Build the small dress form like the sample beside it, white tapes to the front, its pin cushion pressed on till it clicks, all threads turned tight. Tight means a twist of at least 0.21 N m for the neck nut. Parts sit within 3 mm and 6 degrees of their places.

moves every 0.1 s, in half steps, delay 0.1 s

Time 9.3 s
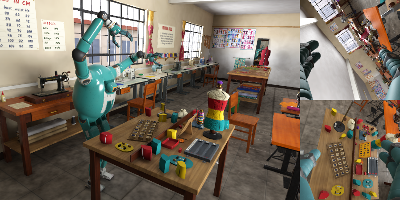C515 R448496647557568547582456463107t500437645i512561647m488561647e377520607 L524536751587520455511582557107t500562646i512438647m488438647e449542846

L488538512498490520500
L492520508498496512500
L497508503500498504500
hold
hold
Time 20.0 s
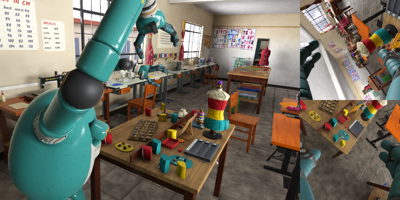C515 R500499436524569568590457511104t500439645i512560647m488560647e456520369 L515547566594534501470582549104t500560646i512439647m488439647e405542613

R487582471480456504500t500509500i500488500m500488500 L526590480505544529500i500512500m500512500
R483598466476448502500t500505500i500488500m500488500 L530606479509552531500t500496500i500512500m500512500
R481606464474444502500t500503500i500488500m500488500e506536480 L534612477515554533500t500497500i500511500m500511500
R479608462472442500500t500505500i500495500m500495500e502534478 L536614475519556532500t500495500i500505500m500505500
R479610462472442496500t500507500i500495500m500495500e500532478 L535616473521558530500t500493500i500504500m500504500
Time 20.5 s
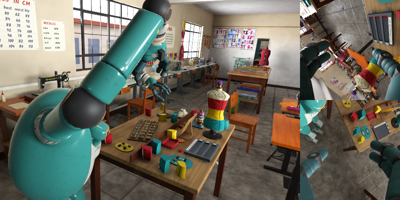C515 R495524428495582557575466556073t500452645i512542647m488542647e458530363 L522574560574560469474568569074t500549646i512458647m488458647e412545614

R477610464474442494500t500509500i500497500m500497500 L535618471526558528500t500500499i500503500m500503500
R477608464475442492500t500501500i500496500m500496500 L535616471528556525500t500489499i500513499m500513499e604546477
R477606464477442488500t500513498i500486498m500486498 L535616471530556521500t500496500i500501500m500501500e605544465
R477610464477442484500t500504500i500497500m500497500 L535618469535556517500t500487499i500507499m500507499
R477612462479442482500t500517498i500490499m500490499 L533622469537556515500t500501500i500494500m500494500
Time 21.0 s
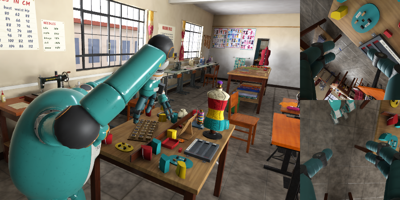C515 R488554417479594528531479593053t500463645i512532646m488532646e456538357 L531607552535583457503545589058t500540645i512465646m488465646e439557609

R475610462482442480500t500497501i500506501m500506501 L535618469537556511500
R473610461484442478500 L535618469537556507500e589544426
R473608463486442479500 L533618469538554503500m500498500e579540423
R475598466490446479500 L529608470536550497500i500499500e563540425
R479588470494452479500 L525600472532546497500e550542430
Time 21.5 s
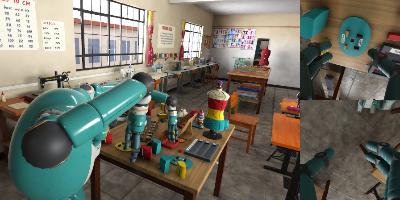C515 R481585406489599504475493597057t500462646i512536647m488536647e444545348 L539640544510597477548516586063t500541645i512460646m488460646e465570591

R484566476495464484500 L522572478525536494500e535530445
R487548483497476490500 L513556485516524495500e521524464
R495522492499488494500 L508524495508512497500
hold
L500500502
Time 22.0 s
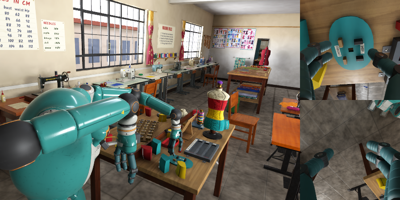C515 R478598401500600500452500588058t500462646i512537647m488537647e430543344 L543655540508599491568501573063t500541645i512460646m488460646e474578578

hold
L500502500
L498512502
L496522504
L496530504498498500500
L498532502
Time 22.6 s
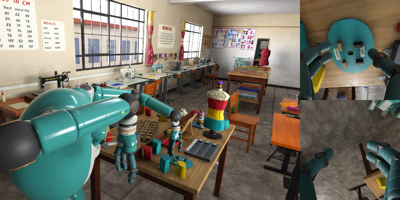C515 R478598401500600500452500588058t500462646i512537647m488537647e430544344 L543658541509599491568501574063t500541645i512460646m488460646e473579578

L500530500
L500524498
L502514498
hold
L500500500
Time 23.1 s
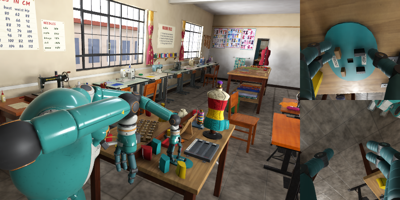C515 R478598401500600500452500588058t500462646i512537647m488537647e430544344 L543664541509599490567501574063t500541645i512460646m488460646e473583577

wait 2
L498504500502502500500
L498508498
L498508498
L500506500t500496500i500504500m500504500
Lt500495500i500505500m500505500
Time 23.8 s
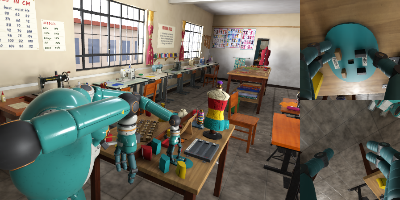C515 R478598401500600500452500588058t500462646i512537647m488537647e430543344 L542665541509599491568501573063t500541645i512460646m488460646e473584577

Lt500495500m500505500
Lt500495500i500505501m500505500
Lt500501500m500505500
Lt500501500
L500504500t500493499i500505500m500504500
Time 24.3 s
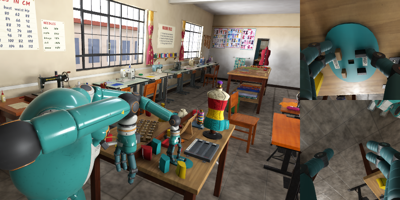C515 R478598401500600500452500588058t500462646i512537647m488537647e430544344 L542665541508599491568501573056t500538645i512462646m488467646e473584576

Lt500478495i500515498m500513497
L502504502t500466489i500525495m500523494
Lt500464487i500525494m500527492
Lt500470489i500517495
Lt500479494i500503500m500528494
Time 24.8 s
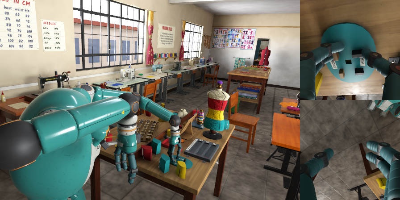C515 R478598401500600500452500588058t500462646i512537647m488537647e430544344 L543665541508599491568501573036t500528644i512485642m488463647e473584576

Lt500488497i500493503m500524496
L498504500t500494499i500487504m500519497
Lt500496499i500487503m500516498
L500504500t500497499i500490502m500514498
Lt500497500i500493502m500512499
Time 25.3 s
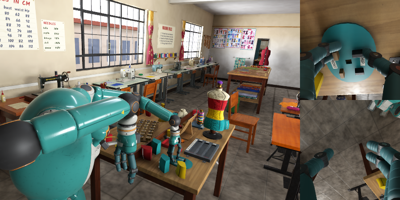C515 R478598401500600500452500588058t500462646i512537647m488537647e430544344 L542665540508599491568501573043t500531645i512476645m488464647e473584577

Lt500497500i500494501m500510499
Lt500496500i500496501m500511499
L502506502i500497501
Lt500495499i500499500
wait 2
L500508502
L500512502
L502516502t500495499i500500501m500513498
Lt500494499i500501500m500514498
L502518500t500487497i500509499m500524495
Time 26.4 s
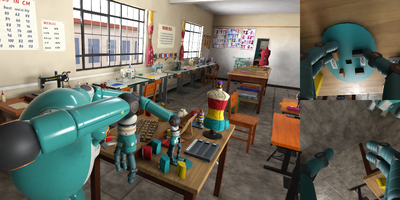C515 R478598401500600500452500588058t500462646i512537647m488537647e430543344 L542665540509599491568501573046t500531645i512472645m488464647e473584576

Lt500475492i500518495m500532491
Lt500465486i500521494m500535490
L500518502
Lt500467486m500538489
Lt500469487i500503500m500540488
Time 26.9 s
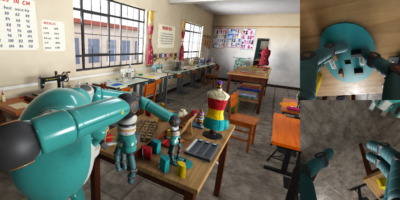C515 R478598401500600500452500588058t500462646i512537647m488537647e430544344 L543665541509599491568500573033t500527644i512491640m488462647e474584576

Lt500470487m500541488
hold
hold
L496504496
L496488496
L498468498
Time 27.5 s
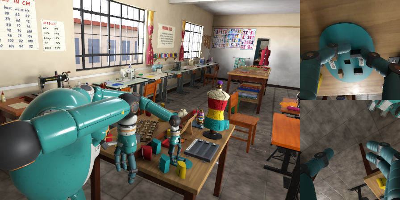C515 R478598401500600500452500588058t500462646i512537647m488537647e430544344 L543665541509599491568501573031t500526644i512493640m488461647e473584576

L500450500
L500452500t500472488m500543487
L500468500
L500486500
L500496500
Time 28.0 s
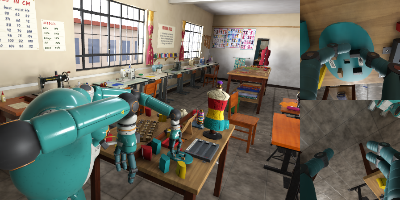C515 R478598401500600500452500588058t500462646i512537647m488537647e430543344 L543655540509599491568501573031t500525644i512493640m488460647e473579578

hold
hold
L496480504500496500500
L489458507500488500500
L473432514500482500500
L450420520500478500500e465444551
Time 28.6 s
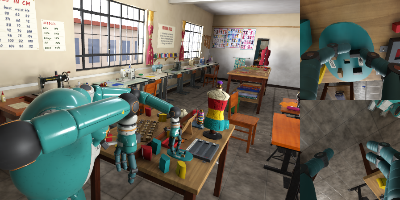C515 R478598401500600500452500588058t500462646i512537647m488537647e430543344 L542650541509599492565500576031t500525644i512493640m488460647e472576581

L427416526500468500500e448436566
L409426530500460502500e436442571
L397438533500458502500e428450568
L395438533498458502500
L393440535498460502500
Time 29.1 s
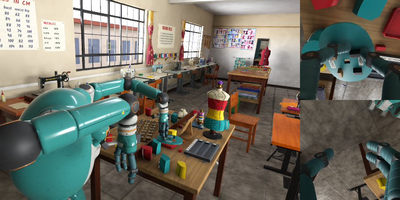C515 R478598401500600500452500588058t500462646i512537647m488537647e430544344 L521630548512599495538500592031t500525644i512493640m488460647e457561598

L393442535500462502500
L393442533500464502500
L391442534500464502500
L391442534500462502500
L395442533500464502500
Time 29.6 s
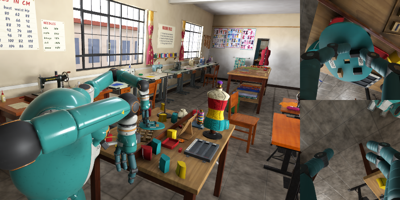C515 R478598401500600500452500588058t500462646i512537647m488537647e430544344 L492613557513599499504500600031t500525644i512493640m488460647e432550611

L401446531500466502500
L411452528500470502500
L432462522498476502500
L455476514498484502500
L479488506500492502500
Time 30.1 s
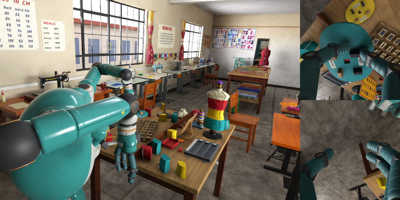C515 R478598401500600500452500588058t500462646i512537647m488537647e430544344 L467600565513599503474501597031t500525644i512493640m488460647e404543614

L494496501
hold
hold
hold
Lt500473489m500543486 B498502504
B495505512
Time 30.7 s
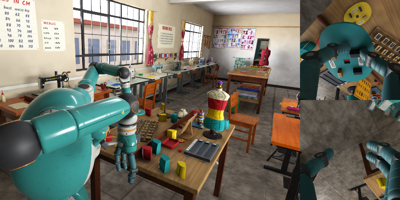C515 R478598401500600500452500588058t500462646i512537647m488537647e430544344 L464598566512599503471501596031t500525644i512493640m488460647e401543614

B491509521
B488513530
B484516538
B481519545
B478521552
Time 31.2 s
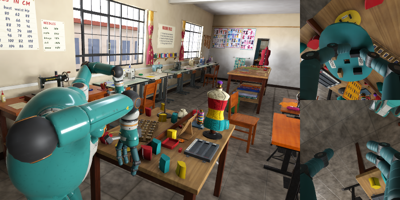C515 R479598413500600500445500583058t500462646i512537647m488537647e436544352 L450598576512599504462500593031t500525644i512493640m488460647e383543618

B475524559
B473526564
B471528569
B468530574
B466531578
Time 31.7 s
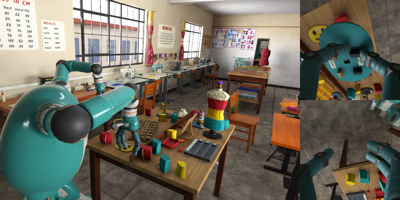C515 R476598444500600500427500569058t500462646i512537647m488537647e448544375 L411598596511599507442501582031t500525644i512493640m488460647e336543622

B465531580
B465532581
B465533582
B465533582
B465532581
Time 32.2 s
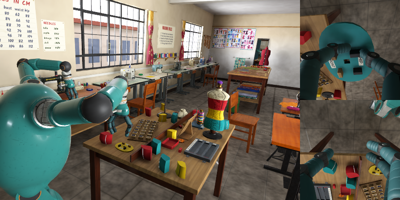C515 R461598482500600500410500544058t500462646i512537647m488537647e455544408 L354598608508599510421501561031t500525644i512493640m488460647e275543610

B466531577
B468530574
B470528571
B472526567
B474524560
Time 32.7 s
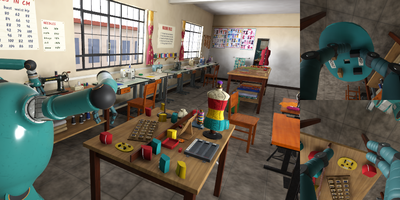C515 R436598514500600500401500516058t500462646i512537647m488537647e452544441 L297598603505599512406501535031t500525644i512493640m488460647e221543582

B477522554
B480519547
B484517540
B487514532
B491510523
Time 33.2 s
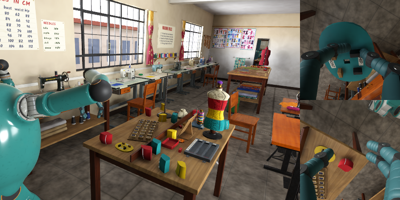C515 R415598529500600500400500496058t500462646i512537647m488537647e445544461 L261598590503599512401501516031t500525644i512493640m488460647e191543554

B494506515
hold
B502501501
B507503498
B513506496
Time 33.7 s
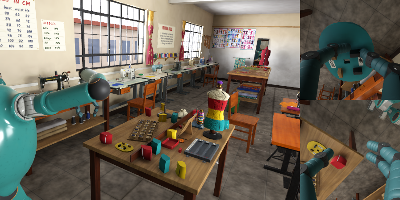C515 R409598533500600500400500491058t500462646i512537647m488537647e442544467 L253598586502599512401501511031t500525644i512493640m488460647e184543547

B518509494
B524512493
B529514492
B533516491
B538518489
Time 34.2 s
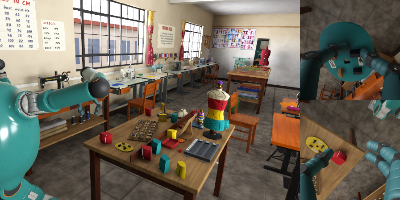C515 R409598543500600500400500493058t500462646i512537647m488537647e440544475 L253598599502599512401501513031t500525644i512493640m488460647e184543562

L499500503 B543520487
Lt500474490m500543485 B547522486
B551524485
B554525485
B558527484
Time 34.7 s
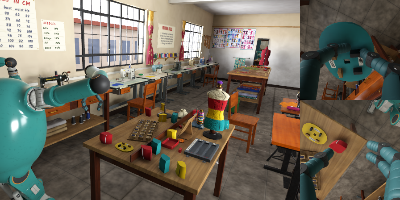C515 R408598564500600500400500498058t500462646i512537647m488537647e437544495 L256598628503599512402501518031t500525644i512493640m488461647e185543594

B560528483
B562529481
B564529481
B566530481
B566530481
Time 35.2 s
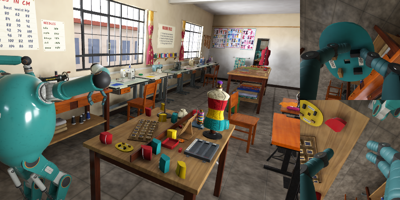C515 R409598594500600500400500505058t500462646i512537647m488537647e433544523 L262598667504599512403501525031t500526644i512493640m488461647e188543638

B567531481
B567531481
B566530481
B565530481
B563529481
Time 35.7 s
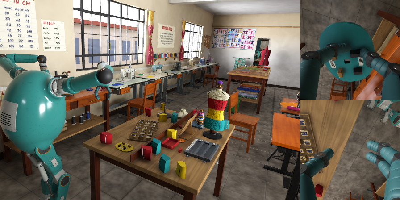C515 R413598626500600500401500512058t500462646i512537647m488537647e432544554 L271598710505599512405501532031t500526644i512493640m488461647e196543687

B562528482
B560528483
B557527484
B554525484
B551523485
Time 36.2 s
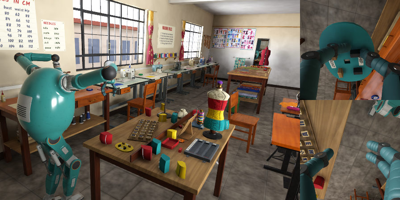C515 R418598655500600500402500519058t500462646i512537647m488537647e432544582 L282598749505599511408501538031t500526644i512493640m488461647e206543730

B546521487
B542520488
B538518489
B533516490
B528513492
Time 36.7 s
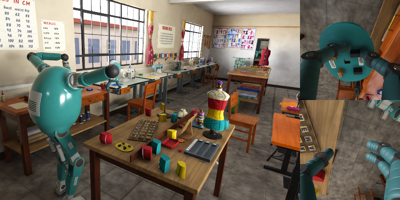C515 R424598677500600500403500524058t500462646i512537647m488537647e434544602 L293598777506599511410501543031t500526644i512493640m488461647e215543762

B523511493
B518508495
B512506496
B506503498
hold
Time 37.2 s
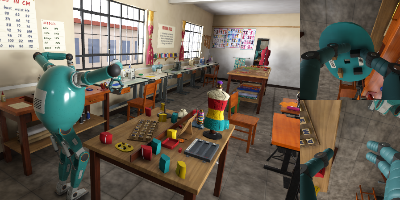C515 R427598687500600500403500526058t500462646i512537647m488537647e435544612 L298598790506599511411501545031t500526644i512493640m488461647e220543777

hold
hold
hold
hold
hold
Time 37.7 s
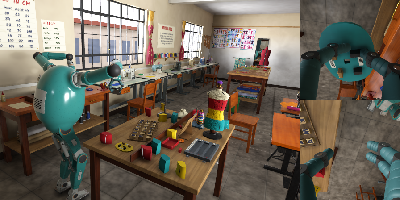C515 R427598687500600500403500526058t500462646i512537647m488537647e435544612 L298598790506599511411501545031t500526644i512493640m488461647e220543777

B503502498
B508504496
B513506493
B518508491
B522511489
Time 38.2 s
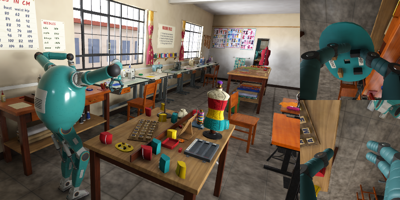C515 R427598688500600500404500527058t500462646i512537647m488537647e435543614 L300598793506599511411501546031t500526644i512493640m488461647e222543782

B526513487
B529515484
B533516482
B537518481
B542520479
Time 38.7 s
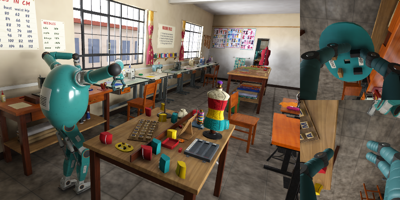C515 R431598698500600500405500532058t500462646i512537647m488537647e434544624 L309598810507599511414501551031t500526644i512493640m488461647e231543803

B545521477
B548523475
B551524474
B554526472
B557527471
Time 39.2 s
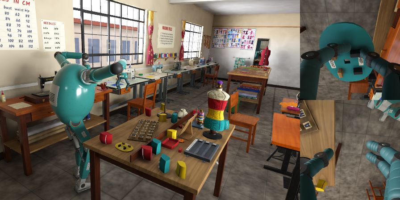C515 R439598715500600500409500541058t500462646i512537647m488537647e436544641 L328598837508599510419501558031t500526644i512493640m488461647e249543837

B559528470
B561528468
B563529467
B565530467
B566531466
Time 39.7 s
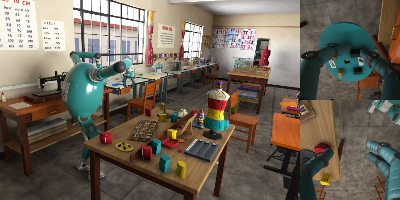C515 R452598735500600500414500551058t500462646i512537647m488537647e439543662 L355598870509599509426501567031t500526644i512493640m488461647e277543879

B566531466
B567531465
B568531465
B568532465
B567532466
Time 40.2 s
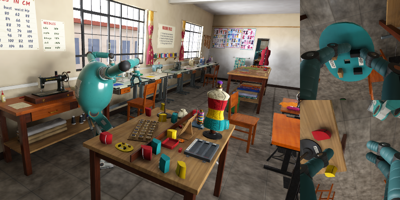C515 R468598756501600500421500562058t500462646i512537647m488537647e447543685 L391598902510599508435501576031t500526644i512493640m488461647e314543921

B567531465
B565530466
B565530467
B563530468
B561529469
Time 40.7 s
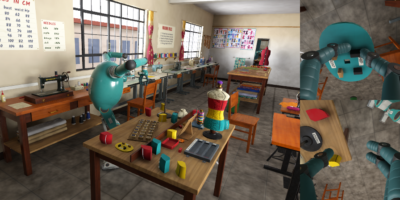C515 R487598775500600500430500572058t500462646i512537647m488537647e457544707 L429598929511599506446500584031t500526644i512493640m488461647e356543958

B559528469
B557527470
B554525472
B552524473
B548523475
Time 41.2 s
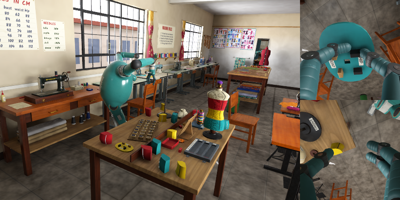C515 R506598789500600500439500579058t500462646i512537647m488537647e468543725 L466598949511599505456501590031t500526644i512493640m488461647e396543986

B546522477
B542520479
B538518480
B534517482
B530515484
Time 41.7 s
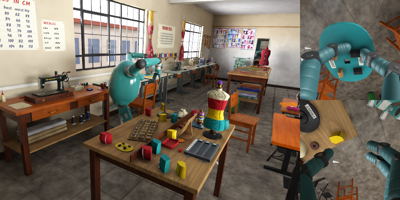C515 R522598798500600500446500584058t500462646i512537647m488537647e477544737 L496598961512599504464501593031t500526644i512493640m488461647e429543999

B526513486
B521510489
B517508491
B513507493
B509505496
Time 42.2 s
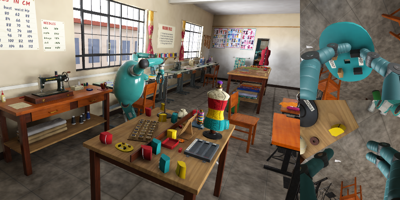C515 R530598802500600500450500587058t500462646i512537647m488537647e483544744 L512598966512599503468501595031t500526644i512493640m488461647e448543999

hold
hold
hold
B501500499
B503502497
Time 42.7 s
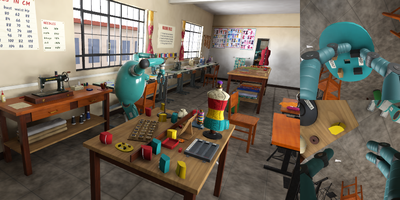C515 R531598803500600500451500587058t500462646i512537647m488537647e484544745 L515598967512599503469501595031t500526644i512493640m488461647e451543999

Lt500474491 B507504494
B512506490
B516508485
B520510481
B524512477
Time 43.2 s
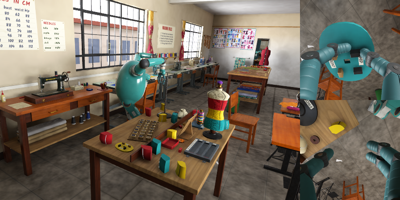C515 R533598803500600500453500588058t500462646i512537647m488537647e485544747 L522598968512599503472501596031t500526645i512493640m488461647e459543999

B528514474
B532516471
B537518467
B540519463
B543521460
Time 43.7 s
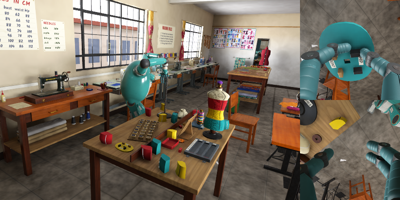C515 R541598805500600500463500593058t500462646i512537647m488537647e486543753 L546598970512599502482501598031t500526645i512493640m488461647e489543999

B547523456
B550524454
B553525451
B555526449
B558527446
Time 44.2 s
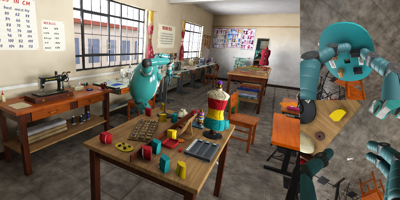C515 R552598805500600500479500598058t500462646i512537647m488537647e490544763 L585598967512599500499501600031t500526645i512493640m488461647e538543999

B561528444
B562529443
B564530441
B565530440
B567530439
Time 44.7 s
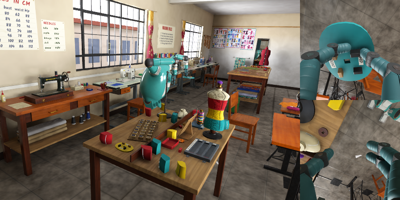C515 R567598802500600500500500600058t500462646i512537647m488537647e497543775 L633598954512599497520501598031t500526645i512493640m488461647e601543999

B567531439
B568531437
B569531437
B569531437
B568531438
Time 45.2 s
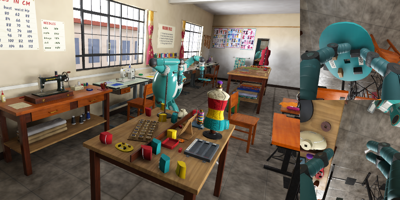C515 R582598796500600499523500597058t500462646i512537647m488537647e508543786 L682598928511599494542501591031t500526645i512493640m488461647e667543999

B567531438
B566531440
B564530441
B563529442
B561528443
